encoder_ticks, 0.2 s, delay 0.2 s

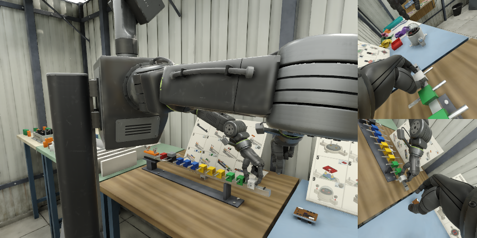R joints 101 83 -113 127 89 -43 -8, 412 -248 214, 0 0 -100, 64 77 0, 20, tips 12 17 105, 12 62 105, 6 36 62, -8 34 55, -18 33 49. L joints 77 12 -104 87 83 -35 10, 447 -121 106, -17 -7 -98, -37 93 0, 6, tips 15 -29 102, 13 -58 104, 5 -38 53, -9 -36 47, -18 -35 43. Torso joints 834. Base. Camera -86 -640 454, 42 89 -17, 90 -43 -1
3199,2991,764,3494,3062,1560,1953,20,12,17,105,12,62,105,6,36,62,-8,34,55,-18,33,49,2925,2190,865,3034,2989,1651,2159,6,15,-29,102,13,-58,104,5,-38,53,-9,-36,47,-18,-35,43,834,0,0,2048

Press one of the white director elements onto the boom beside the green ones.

3202,2992,766,3495,3066,1556,1952,19,12,17,105,13,61,105,6,37,62,-8,34,55,-18,33,49,2942,2187,856,3038,3002,1646,2166,0,19,-65,79,23,-13,76,5,-38,53,-9,-36,47,-18,-35,43,832,0,0,2048
